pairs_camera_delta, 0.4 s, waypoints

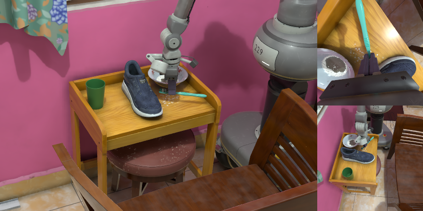R 53 -57 2060, 3 84 54, -10 54 -83, 6. Camera 1641, 5 -83 -55

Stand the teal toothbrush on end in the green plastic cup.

position x=-83 y=-113 z=-86 rotation rx=+1.1 ry=-15.0 rz=+20.0 grip=-6
